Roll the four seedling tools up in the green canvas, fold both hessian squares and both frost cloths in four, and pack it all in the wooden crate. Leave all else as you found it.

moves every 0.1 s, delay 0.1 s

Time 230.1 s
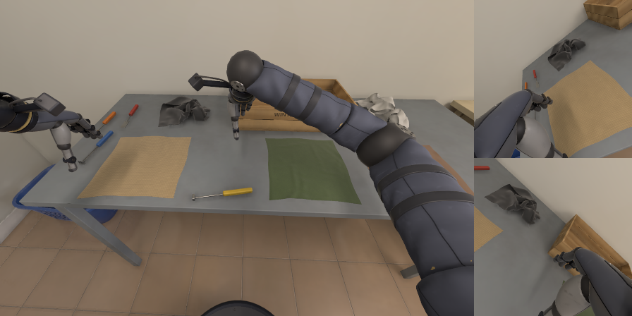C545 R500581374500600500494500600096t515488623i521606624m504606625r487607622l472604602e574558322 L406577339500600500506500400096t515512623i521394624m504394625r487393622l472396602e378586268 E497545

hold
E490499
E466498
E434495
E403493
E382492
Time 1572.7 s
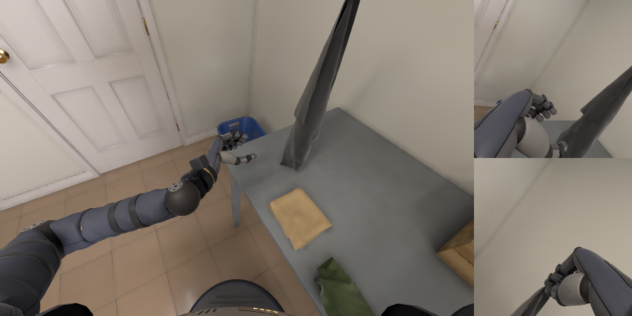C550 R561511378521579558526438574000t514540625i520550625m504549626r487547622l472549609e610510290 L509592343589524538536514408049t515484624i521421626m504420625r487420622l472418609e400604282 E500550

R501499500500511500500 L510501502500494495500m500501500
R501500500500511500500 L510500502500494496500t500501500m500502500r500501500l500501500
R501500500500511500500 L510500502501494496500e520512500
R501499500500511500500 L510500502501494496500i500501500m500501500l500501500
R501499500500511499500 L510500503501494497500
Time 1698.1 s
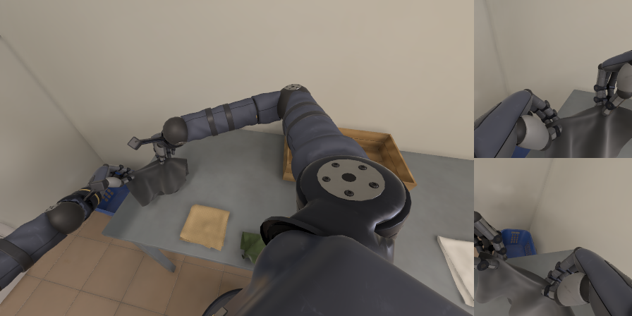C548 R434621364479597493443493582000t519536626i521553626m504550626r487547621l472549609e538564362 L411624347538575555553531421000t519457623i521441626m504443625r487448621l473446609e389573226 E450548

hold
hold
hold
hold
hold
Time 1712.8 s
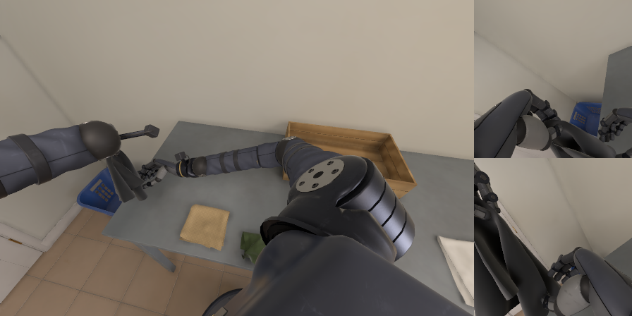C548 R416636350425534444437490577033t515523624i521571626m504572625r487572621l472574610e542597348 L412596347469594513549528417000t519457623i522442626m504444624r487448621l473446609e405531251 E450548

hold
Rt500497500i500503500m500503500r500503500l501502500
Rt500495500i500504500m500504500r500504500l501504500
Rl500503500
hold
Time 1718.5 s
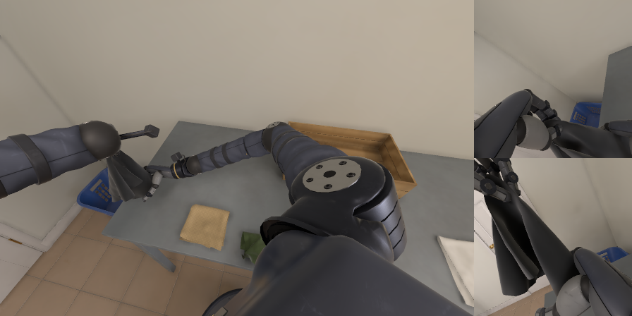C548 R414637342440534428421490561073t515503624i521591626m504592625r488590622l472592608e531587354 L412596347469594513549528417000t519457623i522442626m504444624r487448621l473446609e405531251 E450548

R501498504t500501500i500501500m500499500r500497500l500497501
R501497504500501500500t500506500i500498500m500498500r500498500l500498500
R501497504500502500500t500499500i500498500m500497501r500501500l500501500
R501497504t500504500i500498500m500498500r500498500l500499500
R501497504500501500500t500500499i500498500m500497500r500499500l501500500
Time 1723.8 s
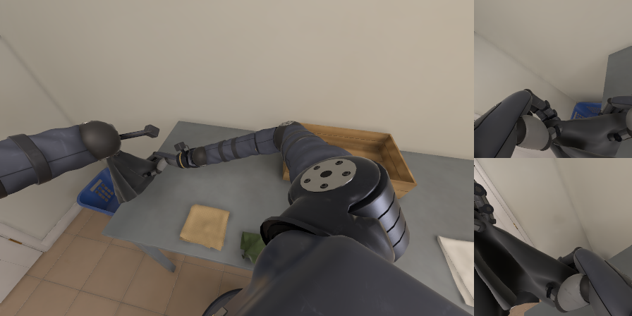C548 R417633356429539442434490574001t516543620i521558623m504562623r487561622l473563609e540587354 L412596347469594513549528417000t519457623i522442626m504444624r487448621l473446609e405531251 E450548

Ri499493498m500497500r500498500l500498500
Rt501509496i499492498r500498500l500498500
Rt501510496i500491498m500497500r500498500l500498500
Rm500497499r500498500l500498500
Rt501511496i500490497m500496499r500498500l500498500
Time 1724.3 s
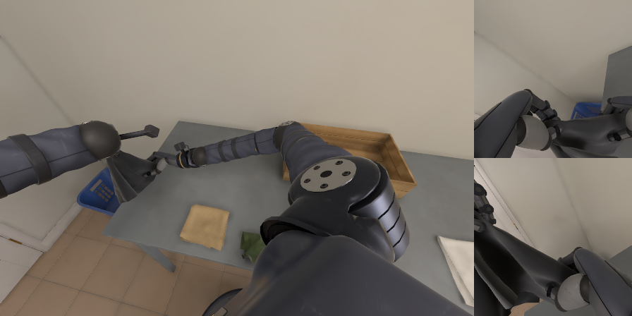C548 R417633356429539441434490574001t516543621i521558624m504560624r487558622l473559609e540587354 L412596347469594513549528417000t519457623i522442626m504444624r487448621l473446609e405531251 E450548

Rt501512495r500498500
Rt501513495r500498499l500499500
Rm500496499r500498499l500499500
Ri499489497
Ri499489496r500498500l500499500
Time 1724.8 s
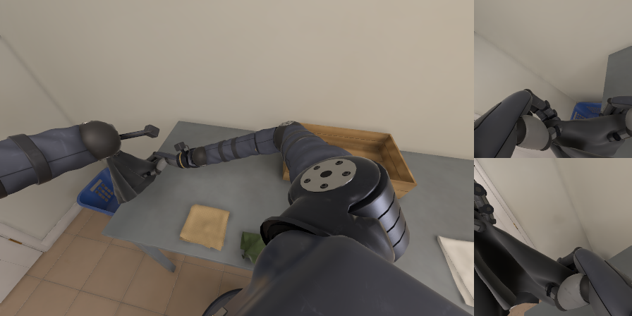C548 R417633356429539441434490574001t516543621i522559625m504559624r487556622l472558609e540587354 L412596347469594513549528417000t519457623i522442626m504444624r487448621l473446609e405531251 E450548

Rt501514494i499488496m500496498l500499500
Rr500498500l500499500
Rl500499500
Rt501515494m501496499
hold
hold
Rm500495498r500498500l500499500
Ri499487495
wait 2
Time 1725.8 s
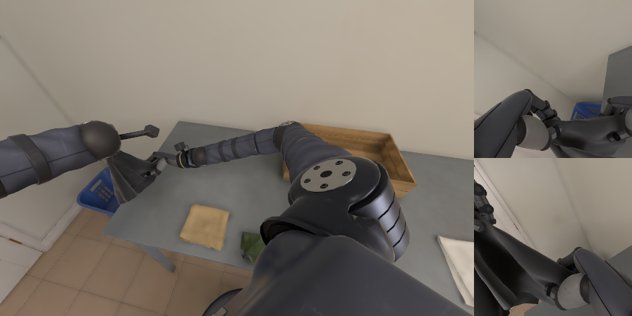C548 R417633356429539441434490574001t516543622i521558625m504558624r487554622l472555609e540587354 L412596347469594513549528417000t519457623i522442626m504444624r487448621l473446609e405531251 E450548

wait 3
R502499501501500499500
R504499501502501498500 L500500500500500499500
R507499501503501497500 L500501500501500498500
R509499501503501497500 L500502499501501498500
R509498503503501496500 L500502499501501498500
R508498502503501496500 L499502499502501498500
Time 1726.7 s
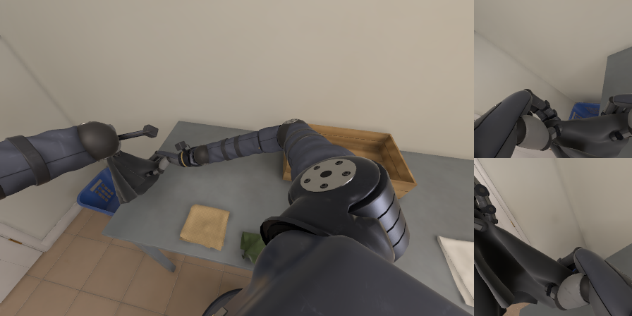C548 R421633356430545444434490575001t516543622i521558625m504558624r487554622l472555609e543584355 L412596347471595514549527417000t519457623i522442626m504444624r487448621l473446609e403532250 E450548

R508498503504501496500 L499502499
R508498502504500496500 L500502499501500498500
R508497502504500496500 L500502500501501497500
R508497502503501496500 L500502500501501498500
R508498502503501496500 L500502499502501498500
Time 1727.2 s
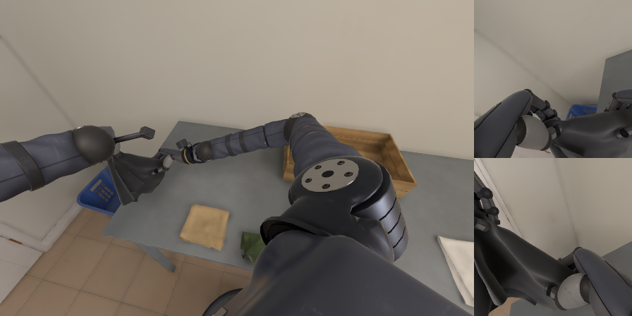C548 R425632358433554449435490575001t516543622i521558625m504558624r487554622l472555609e547580356 L412598347475595517549528417000t519457623i522442626m504444624r487448621l473446609e402534248 E450548

R508498503504501496500 L500502499502501498500
R507496503504501495500 L499502500501501498500
R506496503504501495500 L499502500501501497500
R506497503504500496500 L499502499502501497500
R507498503504500496500 L500503499502501498500
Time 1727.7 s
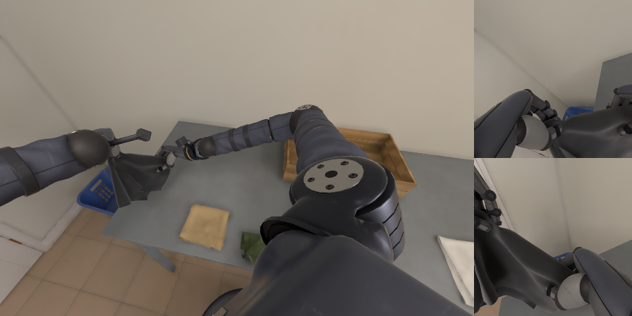C548 R429631360437563455435490575001t516543622i521558625m504558624r487554622l472555609e550574358 L412599347480596520549528417000t519457623i522442626m504444624r487448621l473446609e399536246 E450548

R506496503504501495500 L500503499501501498500
R506496504504501495500 L500502500501501497500
R507495504504500495500 L499502500502501497500
R507495504504500495500 L499503499502501497500
R505494504504501495500e499483504 L499503499502501497500
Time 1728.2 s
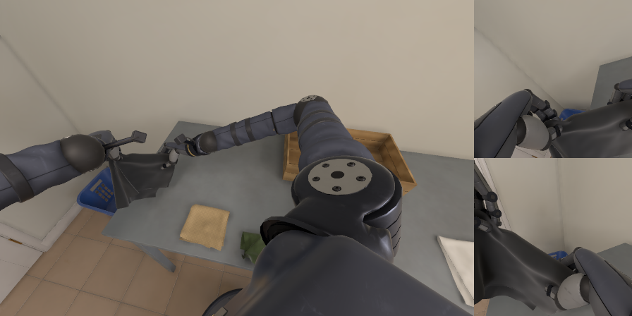C548 R433629363443572460435490575001t516543622i521558625m504558624r487554622l472555609e551568359 L412601347485596523548528417000t519457623i522442626m504444624r487448621l473446609e397538244 E450548

R505494504505501494500e500485503 L499503499502502497500
R505493504505501495500e501487502 L500503499502502497500
R506494503504500495500e500487502 L500502499502501497500
R505493504504500495500 L499502500502501497500
R504494503504501495500 L499502500501501497500
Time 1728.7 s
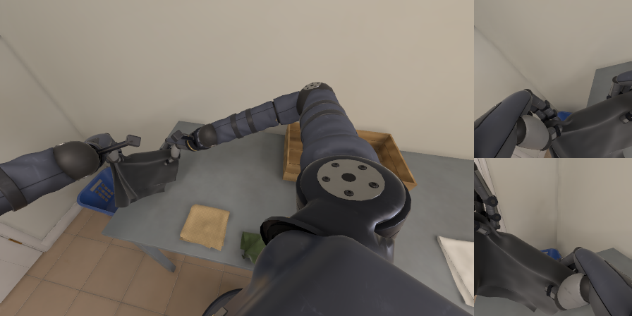C548 R437626365450580468435490575001t516543622i521558625m504558624r487554622l472555609e551560361 L412602347491596527548528417000t519457623i522442626m504444624r487448621l473446609e395541242 E450548

R504494502504501495500 L499502499501501497500
R504494502504500495500 L499502499501501498500
R503493502504500495500 L500502499502501498500
R503493502504501496500 L500501500502501498500
R503493502503501496500 L499502499501501498500
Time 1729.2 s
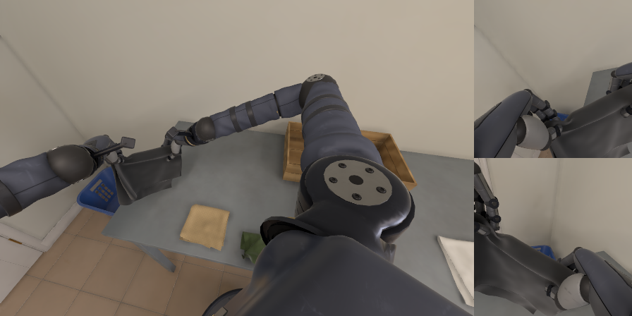C548 R439623367457587475435490575001t516543622i521558625m504558624r487554622l472555609e552556361 L412604347497595530547528417000t519457623i522442626m504444624r487448621l473446609e393543240 E450548

R503493502503500496500 L499502499501501498500
R503493502504500495500 L500502500501501498500
R503493502504501495500 L499501500501501498500
R502493501503501496500 L499501499501501498500
R502493501504500496500 L499501499501501498500
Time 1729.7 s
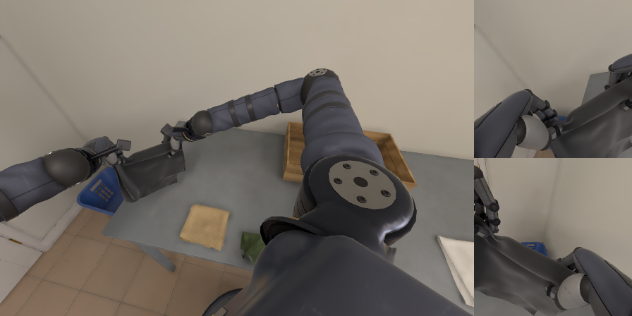C548 R441619368464591481435490576001t516543622i521558625m504558624r487554622l472555609e551554361 L412605347501595532547528416000t519457623i522442626m504444624r487448621l473446609e392545238 E450548

R502493501504500496500 L499501499501501498500
R502492501503501496500 L500501500501501498500e499498498
R501493501503501496500 L500501500501501499500
R501494500503500497500
R501495500502500498500 L500501499500501499500
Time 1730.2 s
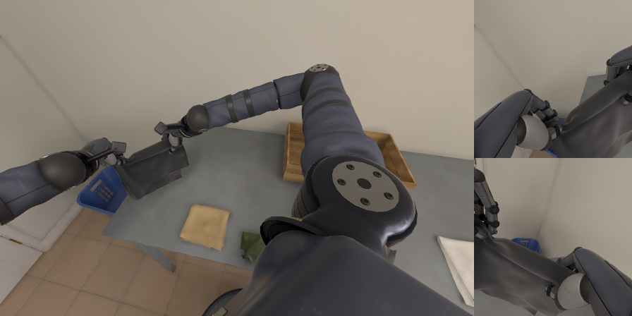C548 R442615369471595488435490575001t516543622i521558625m504558624r487554622l472555609e550551362 L411605347504594534546528416000t519457623i522442626m504444624r487448621l473446609e392545238 E450548

R500496500501500498500
R500498500
hold
hold
hold
hold
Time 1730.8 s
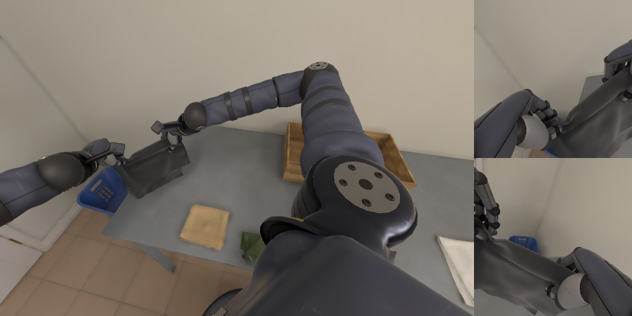C548 R442614369473596489435490575001t516543622i521558625m504558624r487554622l472555609e550551362 L412606347506594534546527415000t519457623i522442626m504444624r487448621l473446609e392545237 E450548

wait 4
R500502499499500502500 L500499500500501501500
R500504497497500504500 L500498500499502502500
R500507496495500506500 L500496501498503504500
R500508496494500507500 L500495501497503505500
R499509496494501507500 L501496501497504505500
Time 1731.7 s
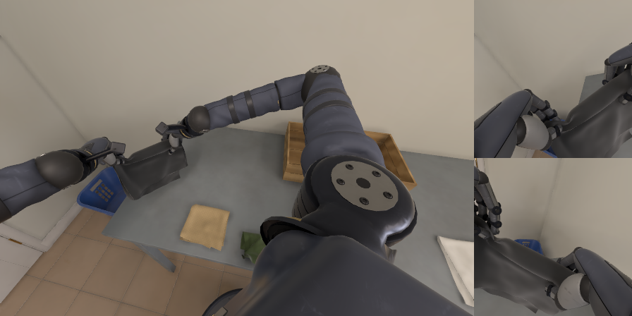C548 R442617368467593484435490576001t516543622i521558625m504558624r487554622l472555609e551552361 L411605347503595532542528413000t519457623i522442626m504444624r487448621l473446609e392543238 E450548

R498509495494501508500 L500496501497504505500
R497508494494500508500 L500496501497503506500
R497508495494500507500 L500496501497503507500
R497508495495500507500 L501496502497504507500
R497508495495500507500 L501496501497503507500
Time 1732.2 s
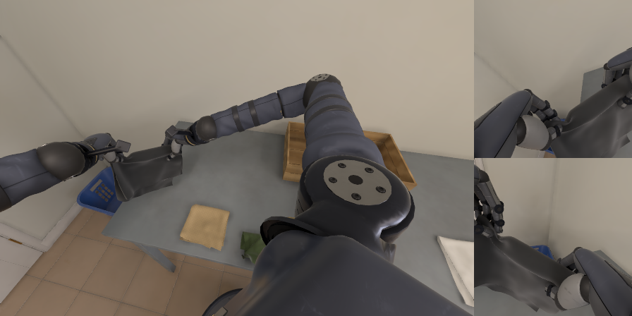C548 R439622365453584473437490577001t516543622i521558625m504558624r487554622l472555609e554558360 L411602348493596525531526409000t519457623i522442626m504444624r487448621l473446609e395537241 E450548

R497507495495500506500 L501496501497503507500
R496507495495500506500 L501496501497503507500
R495506495495500506500 L500497501497503508500
R495507495495500506500 L500496501497503509500e508490507
R495507494496500506500 L501496501497502509500e509489507
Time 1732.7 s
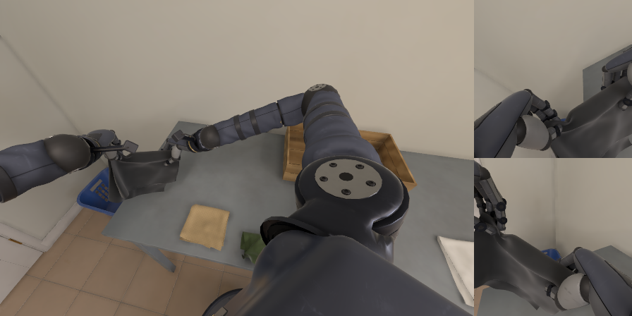C548 R437625362444575465439490578001t516543622i521558625m504558624r487554622l472555609e554564359 L411600349479596521522525406000t519457623i522442626m504444624r487448621l473446609e399533244 E450548

R494507494496501506500 L501497501498502509500e508492507
R493506495496501506500 L501497501498503510500
R493506495496500506500 L501497501497503511500
R493505494496500505500 L501497501498502511500e506499506
R493505495496500505500 L501497501498502511500e502505504
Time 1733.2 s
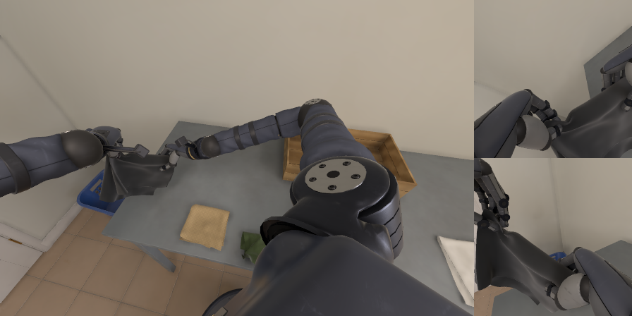C548 R433628359436566460440490579001t516543622i521558625m504558624r487554622l472555609e554572358 L411599349464591518514524404000t519457623i522442626m504444624r487448621l473446609e402529247 E450548

R492504496496501505500 L502497500498502511500
R492503495496501505500 L501497501499502511500
R492502495497500506500 L501497501499502511500e504503505
R491502496496500506500 L501497500499502512500e501509504
R489502496496501505500 L502498500499502513500e501510504
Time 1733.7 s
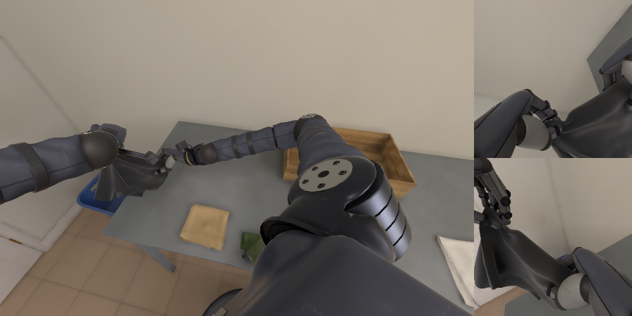C548 R428630356429555456442490581001t516543622i521558625m504558624r487554622l472555609e552583354 L410597350444581517504523403000t519457623i522442626m504444624r487448621l473446609e404532251 E450548

R488501495496501506500 L501498501500502514500e502511505
R488502496496500506500 L501497501500502515500e502512505
R488502496496500506500 L501497500500502515500e502512505
R488501496496501506500 L501498500500502515500e501511503
R489502496496501506500 L501499500500503514500e500515503
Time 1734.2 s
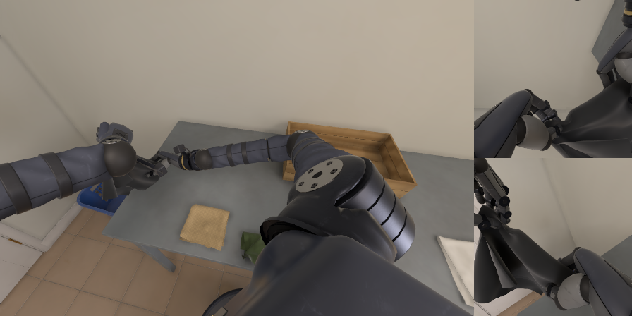C548 R421630353423543452443490582001t516543622i521558625m504558624r487554622l472555609e548594349 L410595350424562519494523403000t519457623i522442626m504444624r487448621l473446609e405538253 E450548

R490502497497500505500 L501498501501502512500e500514502
R491501497497500504500 L500498500501502511500e500513502
R493500497497501503500 L501499500500502509500e500512502
R495501498498501503500 L500499500500501507500
R497501499 Le499510500
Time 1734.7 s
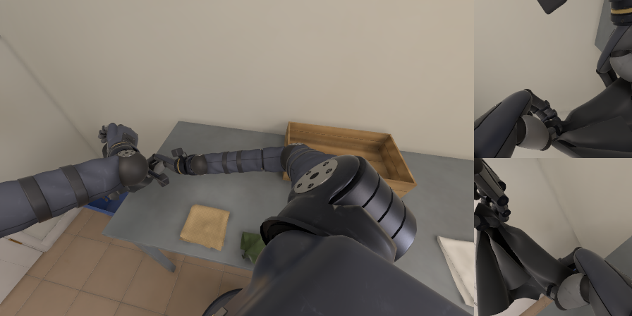C548 R416631352420534451445490583001t516543622i521558625m504558624r487554622l472555609e545601344 L410594350415547523486521403000t519457623i522442626m504444624r487448621l473446609e405545254 E450548

hold
hold
R500500499
Rt501514495i499488496
Rt501513495
Rt500508497i499491497m500497499r500501499l500502500
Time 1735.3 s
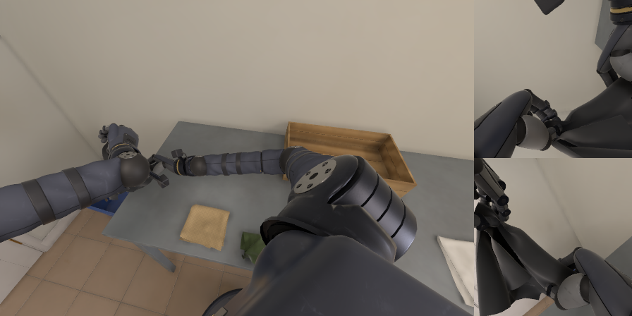C548 R416631352420534451445490583001t516543622i521559626m504558624r487554622l472555609e545602344 L410594351414546523486521403000t519457623i522442626m504444624r487448621l473446609e405547254 E450548

Rt499497500i499498498m500501500r500505499l500506500
R500500500t499490502i500503500m500504501r501508500l500508500
Rt499489502i500504500l500507500
Rr500504500
Rt500494501i500504500m500503500r500504500l500504500
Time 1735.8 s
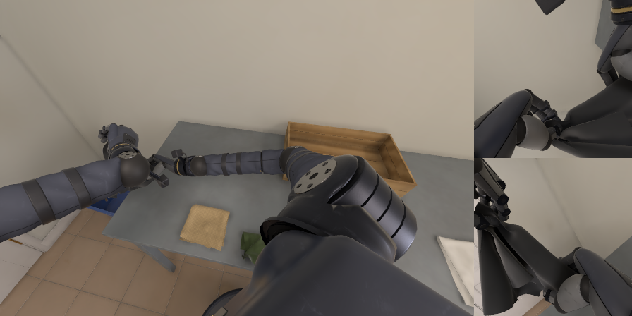C548 R416631352420534451445490583014t515532624i521562625m504562625r488562622l472564609e545602344 L410594351414546523486521403000t519457623i522442626m504444624r487448621l473446609e405547254 E450548

Rt500496500i500504500m500504500r500504500l500504500
R501499500
hold
Rt500496500i500503500m500504500r500503500l500504500
Ri500504500r500504500
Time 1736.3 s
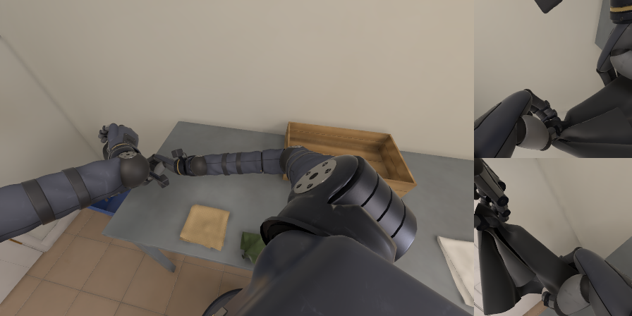C548 R416631352420534451445490583024t515527624i521566625m504566625r488567622l472569609e545601344 L410594351414546523486521403000t519457623i522442626m504444624r487448621l473446609e405547254 E450548

R501500500
hold
Rt500496500i500503500m500504500r500503500l500504500
Rt500495500i500504500m500505500r500504500l500505500
R501499500i500503500m500503500l500503500
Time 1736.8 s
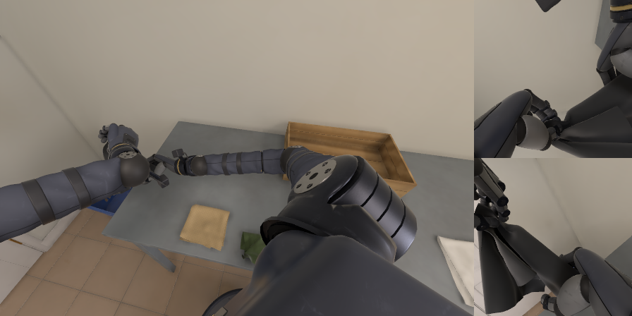C548 R416631352420534451445490583035t515522624i521572625m504572625r488572622l472575609e545601344 L410594351414546523486521403000t519457623i522442626m504444624r487448621l473446609e405547254 E450548

R501499501t500493500i500506500m500506500r500507500l500506500
R502499501t500496500i500504500m500503500r500504500l500503500
Rt500491500i500509500m500509500r500509500l501508500
R502499500t500497500i500503500m500503500r500503500l501503500
R502499501t500491500i500509500m500509500r500509500l501506500
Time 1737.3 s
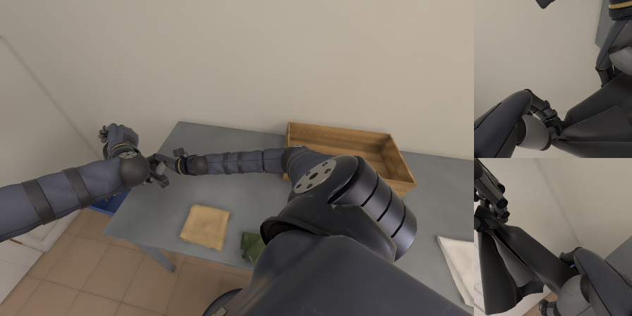C548 R417630353420534451445490583052t515513624i521581625m504581626r488582622l473583610e546601345 L410594351414546523486521403000t519457623i522442626m504444624r487448621l473446609e405547254 E450548

R502499501t500497500i500503500m500503500r500502500l500503500
Rt500492500i500507500m500507500r500507499l500508499
R501500500
R501500500r500504500
hold
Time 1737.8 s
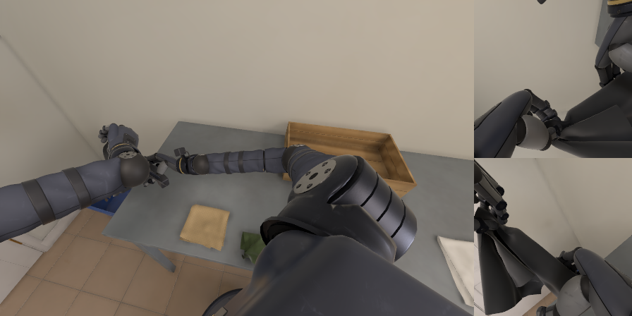C548 R418630353420534451445490583069t514504624i521589625m504588626r488590621l473592608e547600345 L410594351414546523486521403000t519457623i522442626m504444624r487448621l473446609e405547254 E450548

Rm500501500
hold
hold
hold
hold
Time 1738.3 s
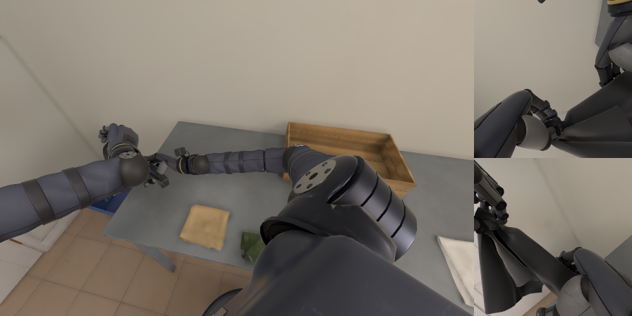C548 R418630353420534451445490583070t514504624i521589625m504589626r488590622l473592608e547600345 L410594351414546523486521403000t519457623i522442626m504444624r487448621l473446609e405547254 E450548

hold
hold
hold
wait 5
R502499501
R503499502
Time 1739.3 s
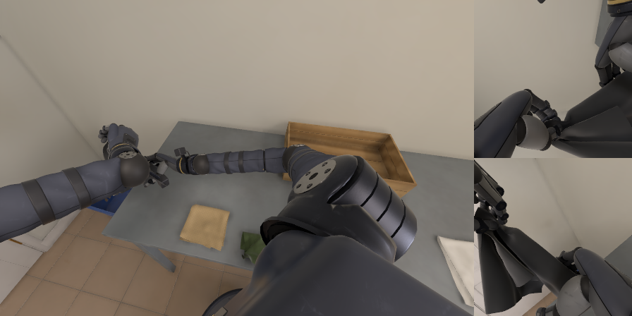C548 R418630353420534451445490583070t514504624i521589625m504589626r488590622l473592608e547600345 L410594351414546523486521403000t519457623i522442626m504444624r487448621l473446609e405547254 E450548

R505498503
R506498505500501500500
R507498505
R507498505500501500500
R506497505500501500500
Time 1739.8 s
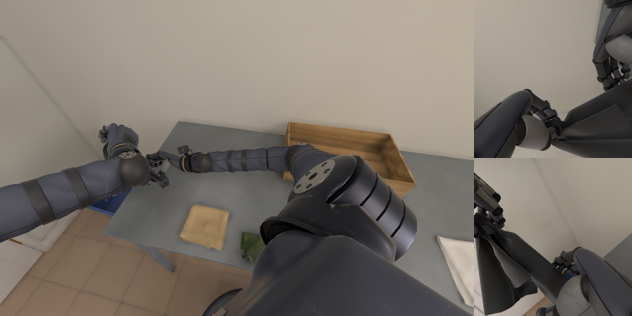C548 R421629355419534452446490583070t514504624i521589625m504589626r488590622l473592608e549599345 L410594351414546523486521403000t519457623i522442626m504444624r487448621l473446609e405547254 E450548

R506498505500501500500
R506498505500501500500
R507498505500501500500
R507498505500501500500
R506498505500501500500
